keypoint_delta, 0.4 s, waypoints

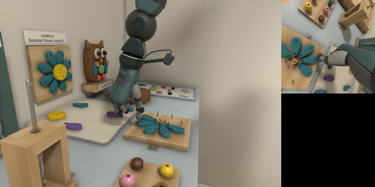R -27 197 481, 14 84 53, -59 50 -63, 0, tips 56 53 112, 21 42 63, 5 40 109. Base. Camera 259, 1 29 96, 100 -3 0

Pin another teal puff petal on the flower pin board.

R415488568528533408513523430t501499500i500499501m500500500 B500500500
